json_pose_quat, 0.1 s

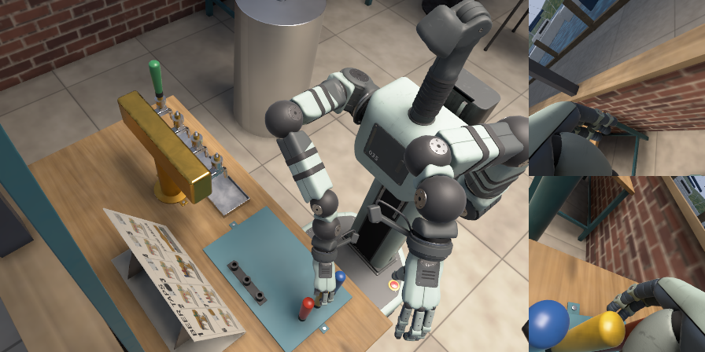R 418 135 117, 0 1 -100, 58 82 0, 43, tips 13 11 104, 20 67 105, 5 67 106, -8 34 55. L 499 303 542, 1 0 -100, -66 -75 0, 81, tips 13 10 103, 18 -89 104, 3 -89 105, -11 -90 102. Base. Camera 862 337 1237, -39 -43 -81, -80 60 7
{"right": {"position": [0.418, 0.135, 0.117], "rotation": [0.003, -0.304, -0.953, -0.002], "gripper": 0.043, "thumb": [0.013, 0.011, 0.104], "index": [0.020, 0.067, 0.105], "middle": [0.005, 0.067, 0.106], "ring": [-0.008, 0.034, 0.055]}, "left": {"position": [0.499, 0.303, 0.542], "rotation": [0.001, -0.935, 0.353, -0.004], "gripper": 0.081, "thumb": [0.013, 0.010, 0.103], "index": [0.018, -0.089, 0.104], "middle": [0.003, -0.089, 0.105], "ring": [-0.011, -0.090, 0.102]}, "base": [0.000, 0.000, 0.000]}

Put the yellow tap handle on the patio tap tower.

{"right": {"position": [0.418, 0.135, 0.116], "rotation": [0.003, -0.299, -0.954, -0.001], "gripper": 0.028, "thumb": [0.013, 0.020, 0.104], "index": [0.020, 0.058, 0.105], "middle": [0.005, 0.058, 0.106]}, "left": {"position": [0.498, 0.304, 0.542]}}
